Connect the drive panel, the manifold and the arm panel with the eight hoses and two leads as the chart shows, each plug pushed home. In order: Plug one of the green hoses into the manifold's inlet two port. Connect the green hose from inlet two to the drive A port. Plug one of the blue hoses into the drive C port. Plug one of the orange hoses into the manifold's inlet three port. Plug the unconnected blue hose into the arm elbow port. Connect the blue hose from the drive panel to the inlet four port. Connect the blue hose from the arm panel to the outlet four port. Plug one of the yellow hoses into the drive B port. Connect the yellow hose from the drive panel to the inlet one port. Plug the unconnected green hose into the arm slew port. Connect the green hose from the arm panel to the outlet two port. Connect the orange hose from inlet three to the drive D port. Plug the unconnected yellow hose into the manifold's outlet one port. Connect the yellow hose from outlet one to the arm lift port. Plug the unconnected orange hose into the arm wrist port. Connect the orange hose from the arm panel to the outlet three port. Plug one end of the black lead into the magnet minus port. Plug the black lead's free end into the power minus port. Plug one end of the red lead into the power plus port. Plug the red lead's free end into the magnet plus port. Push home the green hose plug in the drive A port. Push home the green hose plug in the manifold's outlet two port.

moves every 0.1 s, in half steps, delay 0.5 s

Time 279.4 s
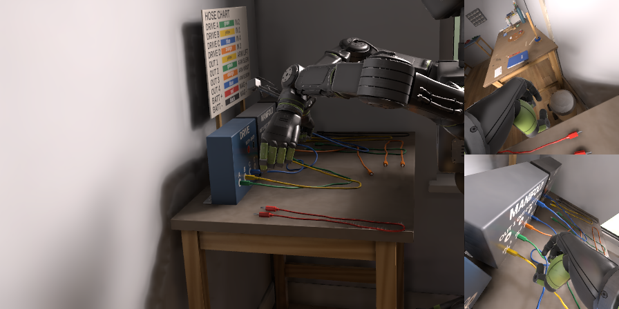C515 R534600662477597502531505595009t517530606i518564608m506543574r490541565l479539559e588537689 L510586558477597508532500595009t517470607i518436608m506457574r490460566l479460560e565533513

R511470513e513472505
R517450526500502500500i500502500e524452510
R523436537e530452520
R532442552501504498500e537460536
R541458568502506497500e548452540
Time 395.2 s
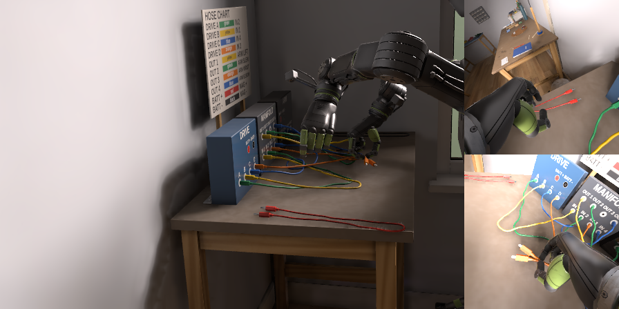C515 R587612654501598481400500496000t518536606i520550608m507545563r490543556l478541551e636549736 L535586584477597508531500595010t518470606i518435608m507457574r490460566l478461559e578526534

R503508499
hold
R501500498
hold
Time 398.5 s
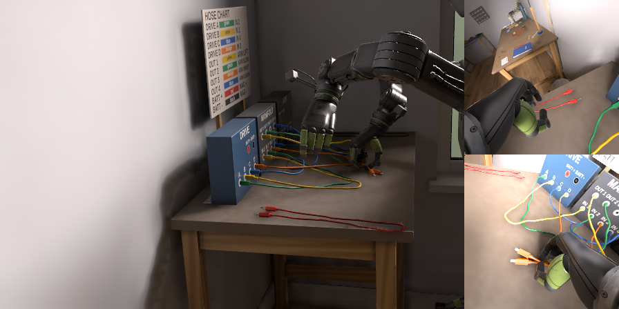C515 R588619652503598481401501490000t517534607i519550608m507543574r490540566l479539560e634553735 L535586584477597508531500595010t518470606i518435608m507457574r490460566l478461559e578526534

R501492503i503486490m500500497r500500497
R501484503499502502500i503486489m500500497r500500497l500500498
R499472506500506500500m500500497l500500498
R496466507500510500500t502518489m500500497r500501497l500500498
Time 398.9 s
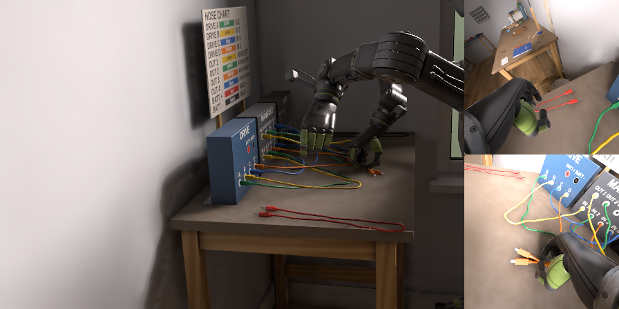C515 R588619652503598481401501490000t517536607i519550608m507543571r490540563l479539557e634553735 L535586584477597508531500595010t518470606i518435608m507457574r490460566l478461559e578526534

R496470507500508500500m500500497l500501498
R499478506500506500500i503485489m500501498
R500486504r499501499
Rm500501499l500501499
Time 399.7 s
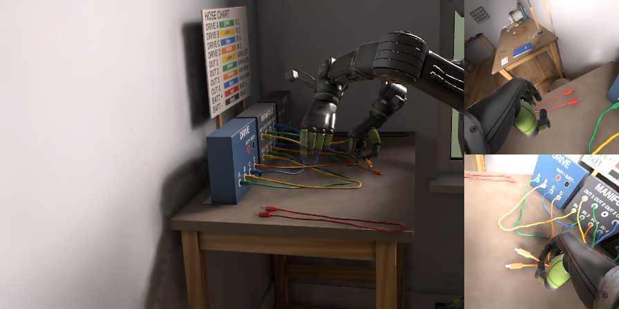C515 R587612654501598481400500496000t517537607i519550608m507544564r490541557l479541552e636549736 L535586584477597508531500595010t518470606i518435608m507457574r490460566l478461559e578526534

R491486511500522500500
R486476520502536501500
R483470529502548501500
R482472534500554500500e486474485
R487478539500554500500e487474483
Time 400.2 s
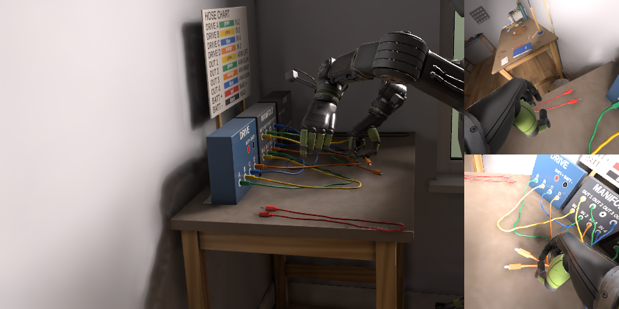C515 R587611654501598481400500496000t517537607i519550608m507545563r490543556l478542551e636548736 L535586584477597508531500595010t518470606i518435608m507457574r490460566l478461559e578526535

R493486543503554499500
R497492545503556499500
R499494546500556500500
R499496546500554500500
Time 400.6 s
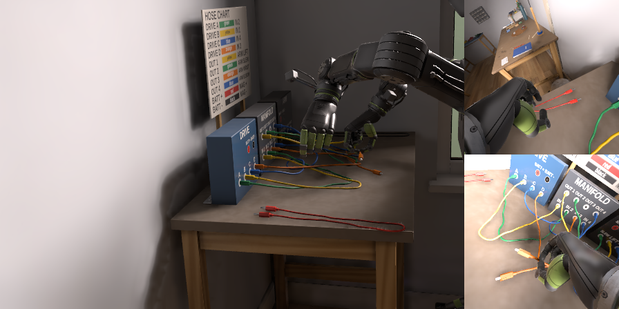C515 R584607658496598481402500522000t517537607i519550608m507545563r490543556l478542551e634546734 L535586584477597508531500595010t518470606i518435608m507457574r490460566l478461559e578526535

R499496546503554499500
R501496545503556499500
R506498545500556500500e491492488
R510502546500556500500t503518489e496472486
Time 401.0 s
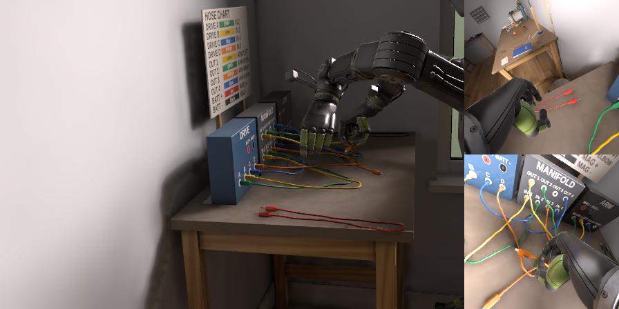C515 R581604667489598485420500560000t517537607i519550608m507545563r490543556l478542551e631542731 L535586584477597508531500595010t518470606i518435608m507457574r490460566l478461559e578526535

R518506548503554499500e500458484
R523508548503554499500e502460485
R524510549500556500500e504470489
R524510549500556500500
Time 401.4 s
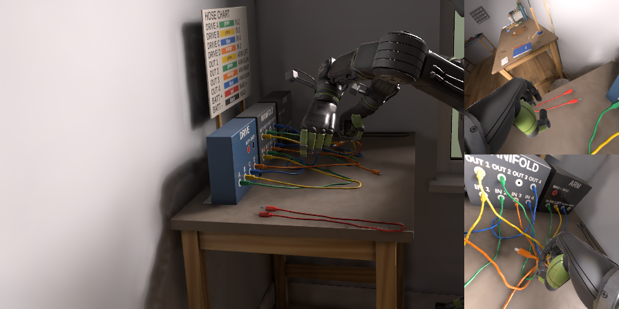C515 R581603678483598491451500587000t517537607i519550608m507545563r490543556l478542551e629542729 L535586584477597508531500595010t518470606i518435608m507457574r490460566l478461559e578526535

R524510549501556498500
R524512549501554498500
R524514549500550500500
R526516550500546500500
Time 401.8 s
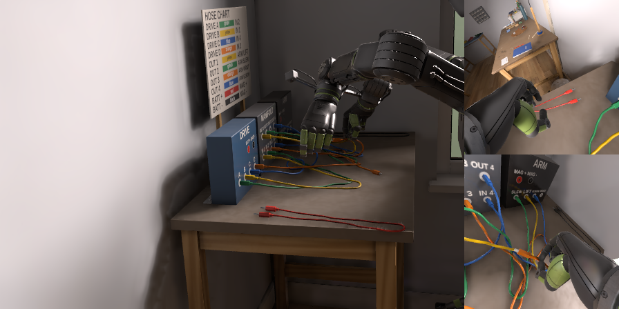C515 R584605688481598498490500600000t517537607i519550608m507545563r490543556l478542551e629535726 L535585584477597508531500595010t518470606i518435608m507457574r490460566l478461559e578526534

R529516554502542501500
R530520555503538499500
R531522553501534498500
R530522552500532500500
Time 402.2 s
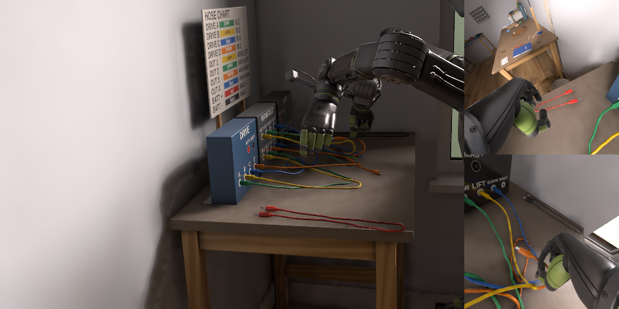C515 R588607699482598506532500595000t517537607i519550608m507545563r490543556l478542551e631535728 L535586584477597508531500595010t518470606i518435608m507457574r490460566l478461559e578526534

R525520547500528500500e527510518
R521520540500524500500
R514518531500516500500
R510518522502510501500
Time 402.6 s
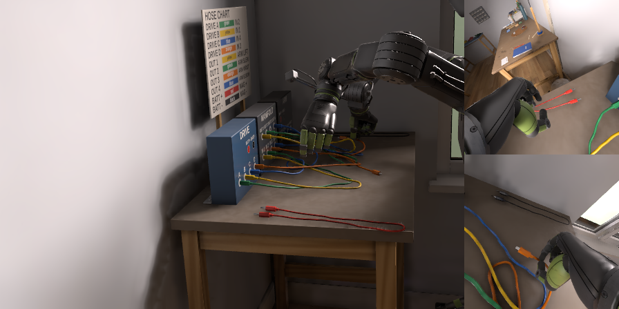C515 R594611711485598512561500579000t517537607i519550608m507545563r490543556l478542551e636539733 L535586584477597508531500595010t518470606i518435608m507457574r490460566l478461559e578526534

R507514516502506501500
R506508510
hold
R502500501500500500500
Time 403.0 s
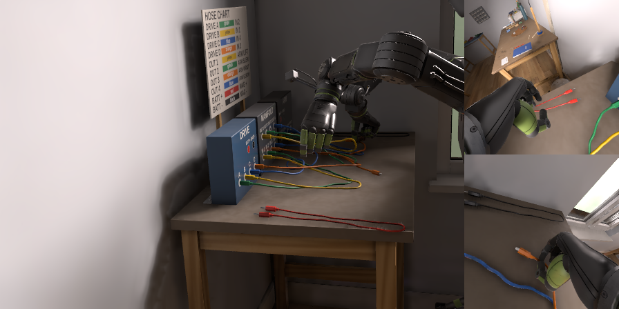C515 R600616722488598514576500565000t517537607i519550608m507545563r490543556l478542551e641543737 L535586584477597508531500595010t518470606i518435608m507457574r490460566l478461559e578526534

hold
R501498498
hold
hold
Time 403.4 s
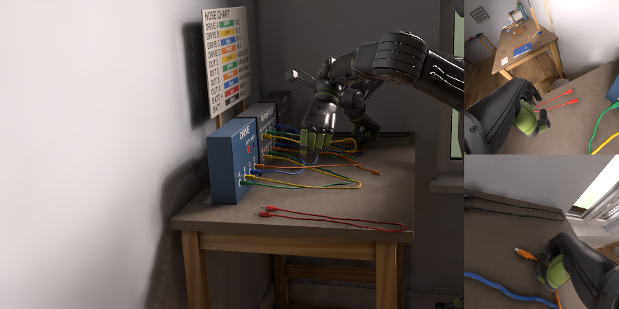C515 R601620726488598515580500560000t517537607i519550608m507545563r490543556l478542551e643545739 L535585584477597508531500595010t518470606i518435608m507457574r490460566l478461559e578526534

R503496499498500499500r499500500
R502496501497500498500t502512493i502492493m500500502r499499502l500499501
R500498500500500500500t501500497i499506497m499499506r500498506l501498505
R501498498t501491500i498516500m499499510l501498508
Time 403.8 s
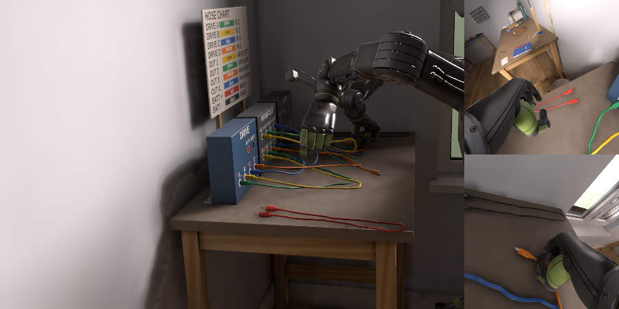C515 R601620726489598515580500560000t517537607i519550608m507545563r490543556l478542551e643545739 L535585584477597508531500595010t518470606i518435608m507457574r490460566l478461559e578526534

R501494498502500501500t501488501i498516500
R503490499t500489502i498512501m500500505r500500502
R503486499t500496500i500504500m500500502r500500502l500500502
R501482498m500500502r500500502
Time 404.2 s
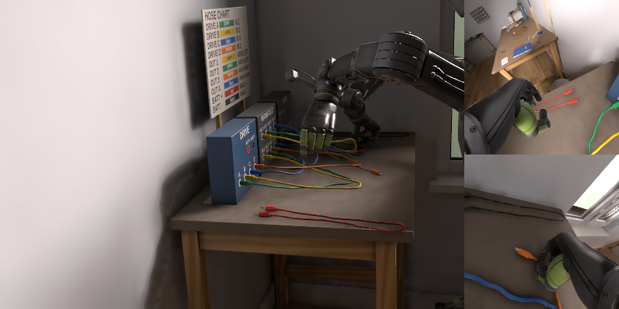C515 R601620726489598514580500560000t517537607i519550608m507545563r490542556l478542551e643545739 L535586584477597508531500595010t518470606i518435608m507457574r490460566l478461559e578526534

R501478498t500501499i500499500m500500501r500500502
R501476498r500500502
R499468497500502500500
R499460495
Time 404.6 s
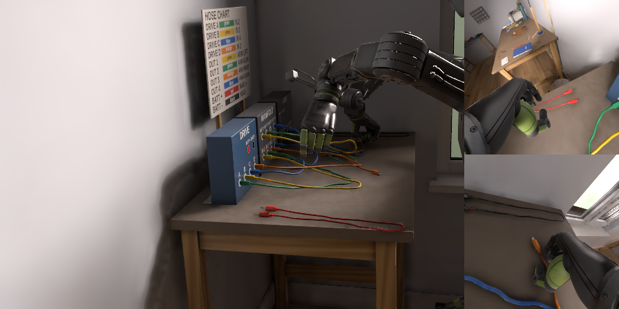C515 R601619726489598515580500560013t517527607i517567608m506544573r490541562l479540558e643544739 L535586584477597508531500595010t518470606i518435608m507457574r490460566l478461559e578526534

R500464493500504500500
R497472494
R498484496
R501494498
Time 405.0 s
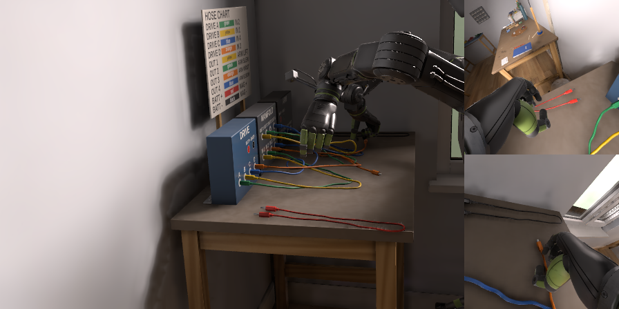C515 R601615726489598515580500560014t517527606i517567608m506543574r490541565l479539560e645543739 L535586584477597508531500595010t518470606i518435608m507457574r490460566l478461559e578526534

hold
hold
hold
hold
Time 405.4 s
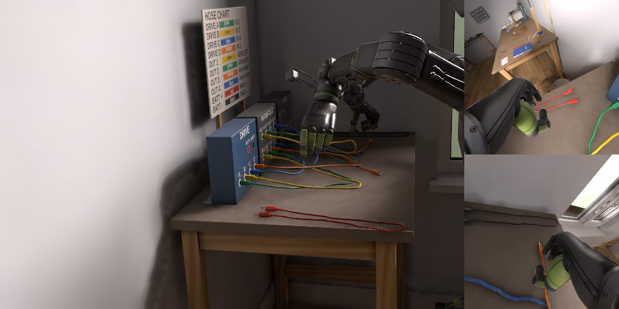C515 R601608725489598515581500558014t517527606i517567608m506543574r490541565l479539560e645540738 L535585584477597508531500595010t518470606i518435608m507457574r490460566l478461559e578526534

hold
hold
hold
R503498499500510500500
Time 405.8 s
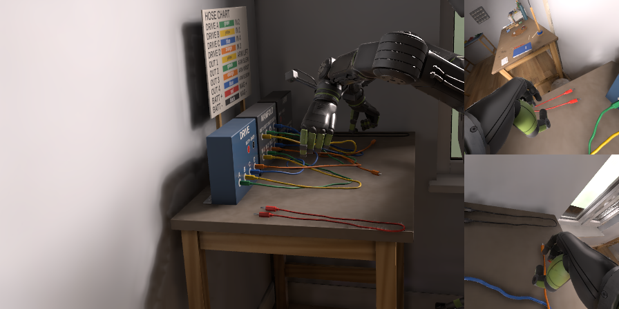C515 R600607724489598515581500558014t517527606i517567608m506543574r490541565l479539560e645540738 L535586584477597508531500595010t518470606i518435608m507457574r490460566l478461559e578526534

R503498499502520501500
R503498499502534501500
R503498499500546500500e485500494
R503498499500552500500
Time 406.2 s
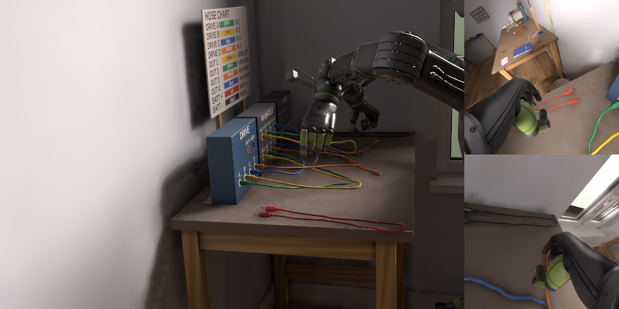C515 R600607724489598515581500558014t517527606i517567608m506543574r490541565l479539560e645540738 L535586584477597508531500595010t518470606i518435608m507457574r490460566l478461559e578526534

R504498500500554500500
R506498501500556500500
R503498502500558500500
R503498502500558500500
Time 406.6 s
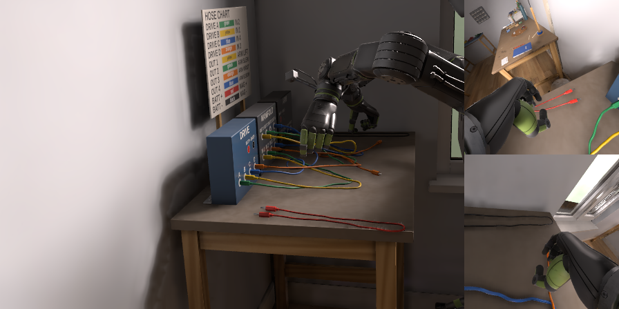C515 R601607725491598517589500546014t517527606i517567608m506543574r490541565l479539560e644540738 L535585584477597508531500595010t518470606i518435608m507457574r490460566l478461559e578526534

R503498502502556501500
R504498500502556501500e509504505
R506498501500556500500
R503498502500556500500
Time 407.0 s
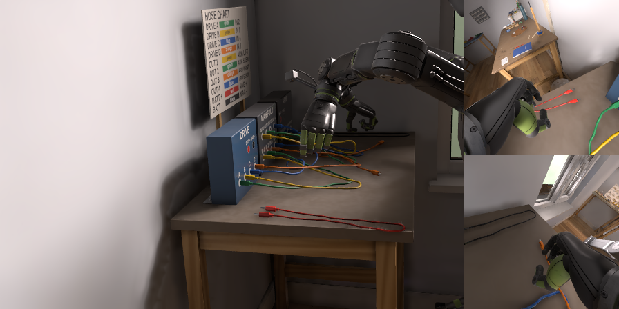C515 R602607725499598519600500507014t517527606i517567608m506543574r490541565l479539560e642541737 L535586584477597508531500595010t518470606i518435608m507457574r490460566l478461559e578526534

R503498502500556500500
R505498503501554503500
R505498503501550503500
R504498500500538500500
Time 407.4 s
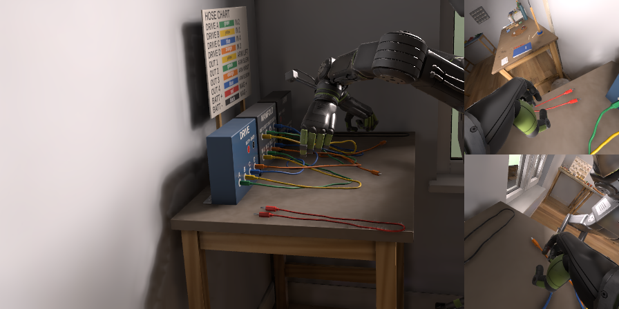C515 R602607725507598518593500464014t517527606i517567608m506543574r490541565l479539560e643543738 L535586584477597508531500595010t518470606i518435608m507457574r490460566l478461559e578526534

R503498499500524500500
hold
hold
R501496498500500500500
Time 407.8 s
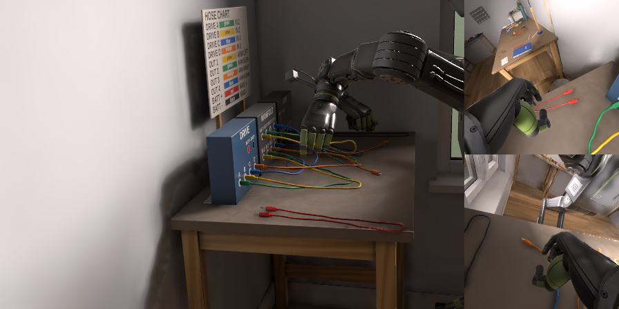C515 R603607726514598514570500429014t517527606i517567608m506543574r490541565l479539560e647545741 L535586584477597508531500595010t518470606i518435608m507457574r490460566l478461559e578526534

hold
hold
hold
hold
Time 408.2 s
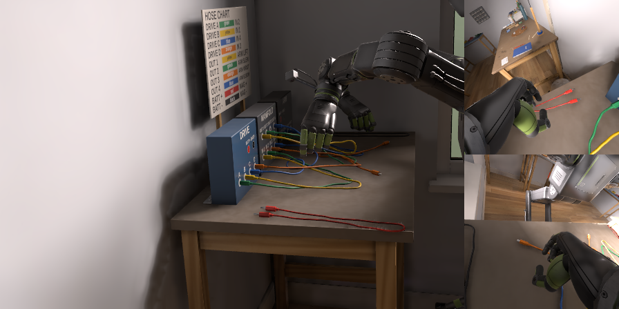C515 R604607726516598511554500416014t517527606i517567608m506543574r490541565l479539560e651546742 L535585584477597508531500595010t518470606i518435608m507457574r490460566l478461559e578526534

hold
hold
hold
R515504495500498500500e511494502
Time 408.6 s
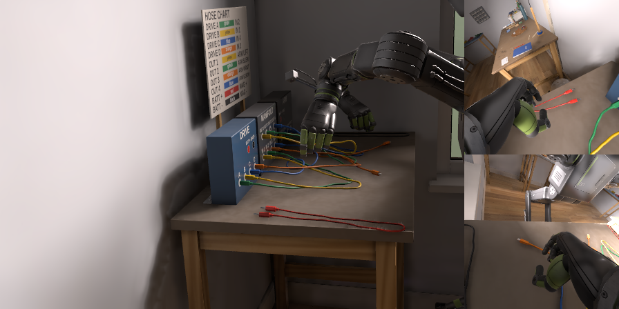C515 R604607726516598510554500416014t517527606i517567608m506543574r490541565l479539560e651546742 L535585584477597508531500595010t518470606i518435608m507457574r490460566l478461559e578526534

R533512492500496500500
R552518487500492500500
R563522484500490500500
R565526485499490502500
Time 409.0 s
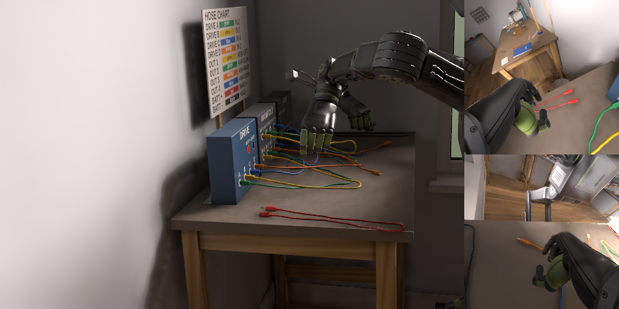C515 R604607726516598510554500416014t517527606i517567608m506543574r490541565l479539560e650546742 L535585584477597508531500595010t518470606i518435608m507457574r490460566l478461559e578526534

R559528486500490500500
R540528491
R519526495500498500500
R506522497
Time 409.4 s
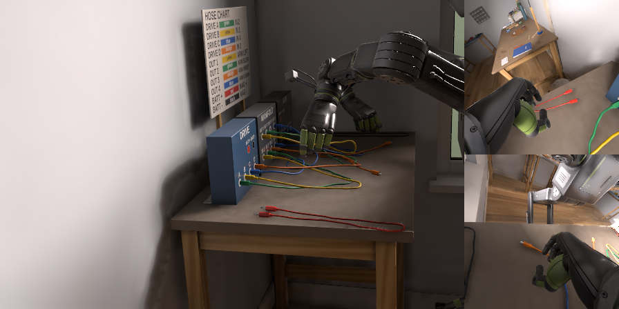C515 R610610724516598511557500418014t517527606i517567608m506543574r490541565l479539560e656546744 L535586584477597508531500595010t518470606i518435608m507457574r490460566l478461559e578526534

R502516497
hold
hold
hold
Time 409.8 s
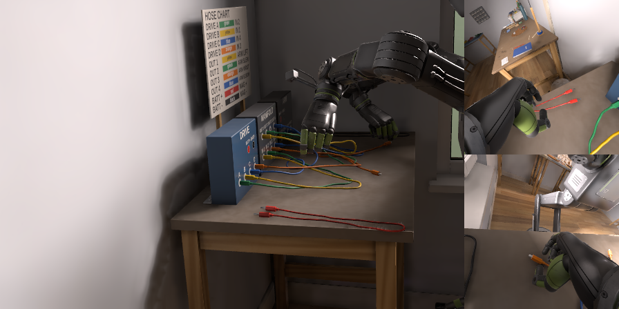C515 R622616722515598512562501422014t517527606i517567608m506543574r490541565l479539560e665550746 L535585584477597508531500595010t518470606i518435608m507457574r490460566l478461559e578526534

Rt500505500i500495500
hold
Ri500495500
Ri500495500
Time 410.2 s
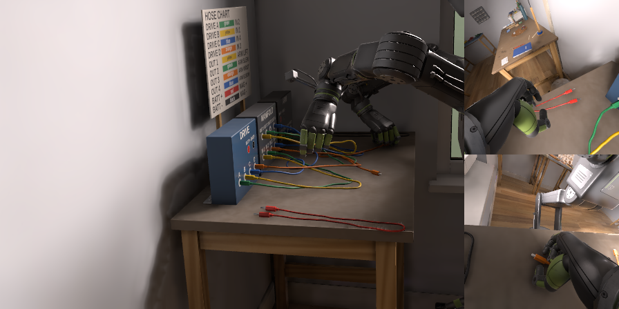C515 R622620722515598512563500422014t517527606i517567608m506543574r490541565l479539560e665551747 L535586584477597508531500595010t518470606i518435608m507457574r490460566l478461559e578526535

Rt500501500i501495500
Rt500497500i501495500
Rt500496500i501495500
Ri500495500
Ri500495500
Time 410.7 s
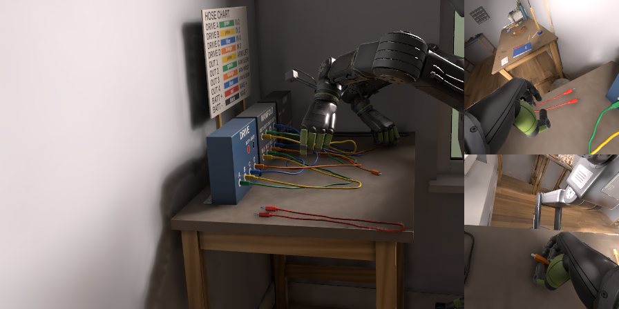C515 R622620722515598512563500422007t517531606i518563608m506543574r490541565l479539560e665551747 L535586584477597508531500595010t518470606i518435608m507457574r490460566l478461559e578526535

hold
Rt501505499i501497498m500500499l500500499
Rt501511496i502492494m500500497r500500498l500500498
Rt502516493i503487491r500500497l501500497
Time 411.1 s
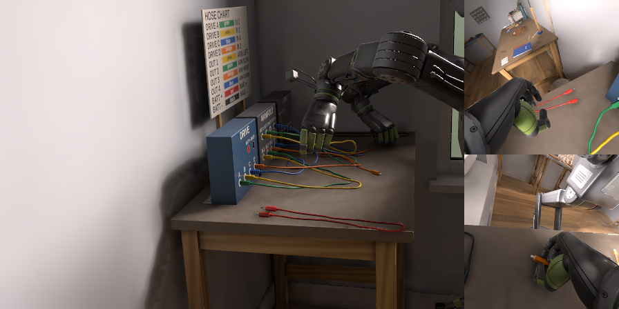C515 R622620722515598512563500422006t517530606i519557608m506543574r490541565l479539560e665551747 L535585584477597508531500595010t518470606i518435608m507457574r490460566l478461559e578526535

Rt501514493i503486490m500500497
Rt501515492i503483489m500500497r500500497l501501498
Rt500514492m500500497r500500497l500500498
Ri504484489m500500497l500500498
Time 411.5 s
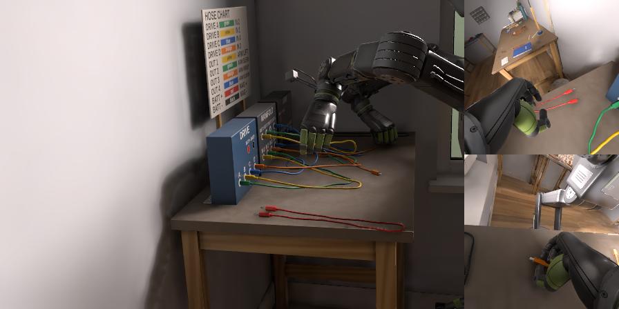C515 R622620722515598512563500422005t517529606i519553608m506543574r490541565l479539559e665551747 L535585584477597508531500595010t518470606i518435608m507457574r490460566l478461559e578526535

Rm500500497r500500497l500500498
hold
Rt500507496i502491495m500500499r500500499
R503498499498500503500t500499500i500499500m500500502r500500501l500500501
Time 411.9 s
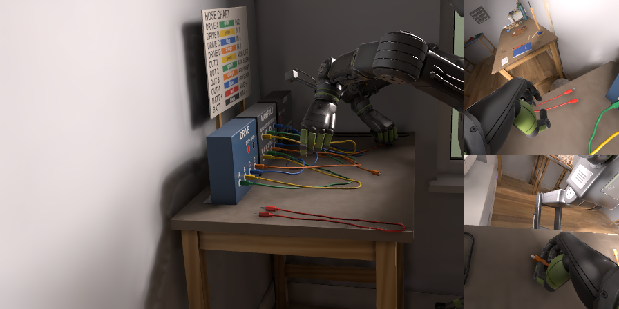C515 R622620722515598512563500422001t519533606i519554609m506543570r490541562l479540556e665551747 L535585584477597508531500595010t518470606i518435608m507457574r490460566l478461559e578526535

Rt500497500i500502500m500500502
R501500498501500498500t500495502i499504500
R500502500t500494501i499509499m500500502r500500502l500500502
R500502500t499495500i499509499m500500502r500500503l500499502
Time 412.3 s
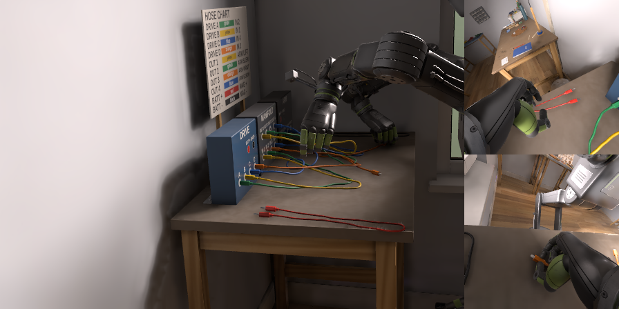C515 R622620722515598512563500422001t519533607i519554609m506544566r490540559l479540554e665551747 L535585584477597508531500595010t518470606i518435608m507457574r490460566l478461559e578526535

Rt499500499i499505499m500500502r500500503l501499503
Rt499501499i500500499m500500504r499500503
Rt499502499m500500504l500500502
Rt499502499i500499500m500500502r500500502l500500502
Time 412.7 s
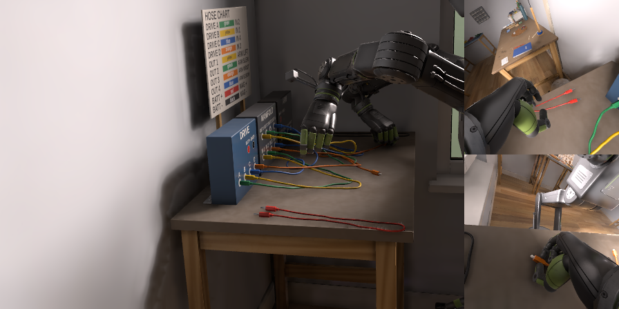C515 R622620722515598512563500422006t519530608i518557609m506543568r490540560l479540555e665551747 L535585584477597508531500595010t518470606i518435608m507457574r490460566l478461559e578526535

Rt500503500m500500502r500500502
Rt500502500i500498500
Rt500504500i500495500
Rt500504500
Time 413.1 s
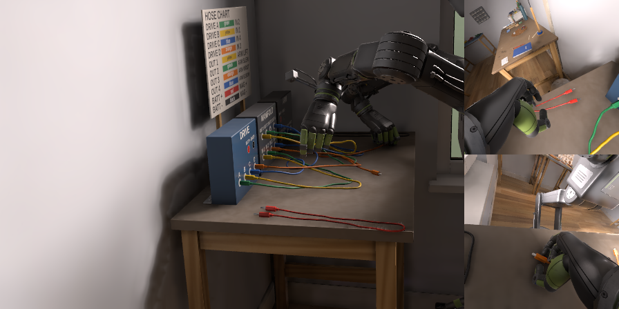C515 R622621722515598512563500422010t518528607i518564608m506543572r490540564l479539558e664551747 L535585584477597508531500595010t518470606i518435608m507457574r490460566l478461559e578526535

Ri500495500
Rt500503500i501495500
Rt501501498i501496498
Rt501507496i502492495m500500497r500500497l500500498
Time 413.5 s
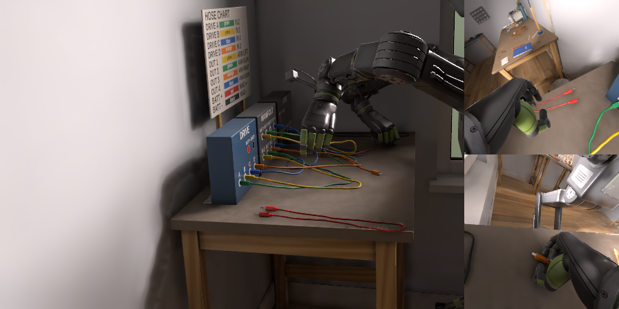C515 R622621722515598512563500422007t517531606i518563608m506543574r490540566l479539560e664551747 L535585584477597508531500595010t518470606i518435608m507457574r490460566l478461559e578526535

Rt502513492i503488491l501500497
Ri502488492m500500497r500500497
Rt502515493i503487493m500500497r500500497l501501497
Rm500500497r500500497
